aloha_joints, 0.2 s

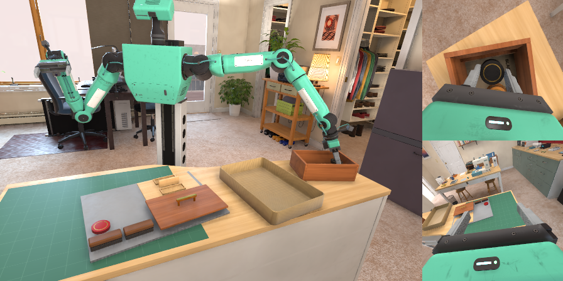R joints 0 36 46 143 -91 82 -3, 413 -347 1153, 78 57 -28, 57 -82 -8, 110. L joints 24 102 -96 63 -51 20 36, 127 980 798, 1 41 -91, 100 -7 -2, 55. Torso joints 634. Base. Camera 1338 579 1293, -91 -19 -36, -22 97 5
[0.424, 1.780, -1.675, 1.100, -0.893, 0.354, 0.630, 0.50, 0.007, 0.633, 0.795, 2.504, -1.586, 1.424, -0.054, 1.00, 0.634, 0.000, 0.000, 0.000]

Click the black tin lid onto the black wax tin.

[0.426, 1.732, -1.708, 1.065, -0.862, 0.324, 0.616, 0.41, 0.006, 0.632, 0.798, 2.503, -1.584, 1.425, -0.056, 1.00, 0.634, 0.000, 0.000, 0.000]
